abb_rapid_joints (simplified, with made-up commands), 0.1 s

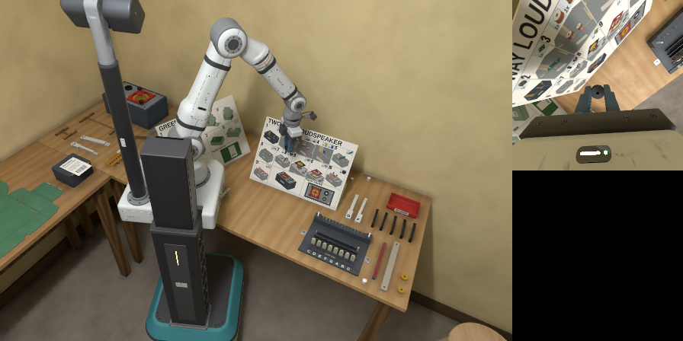R joints 65 18 124 0 39 1, 237 -379 1047, -1 0 -100, -91 -41 1, 22. Torso joints 599. Base. Camera -963 -294 2012, 73 3 -68, 8 -100 5
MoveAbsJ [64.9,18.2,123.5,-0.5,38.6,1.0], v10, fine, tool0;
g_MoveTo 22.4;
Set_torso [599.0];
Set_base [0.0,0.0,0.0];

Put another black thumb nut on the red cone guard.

MoveAbsJ [57.9,14.1,127.3,0.1,39.2,-1.5], v400, fine, tool0;
g_MoveTo 0.0;
Set_base [-0.1,0.0,0.0];
